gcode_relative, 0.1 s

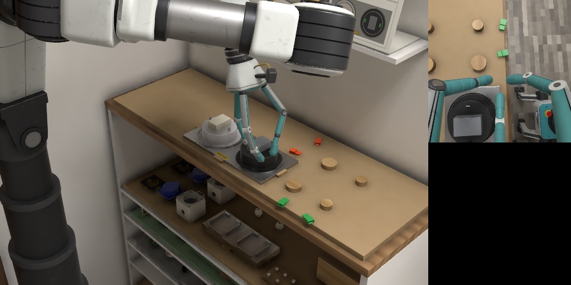R 409 -274 962, -3 -37 -93, -85 51 -17, 25, tips 0 -19 200, 16 9 200, -16 10 199. Base. Camera -375 -1000 1688, 56 63 -55, 74 -67 -2

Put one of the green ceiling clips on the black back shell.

G91 G1 X-6.1 Y-16.3 Z-5.7 A-5.1 B-3.1 C-6.4 S25.2
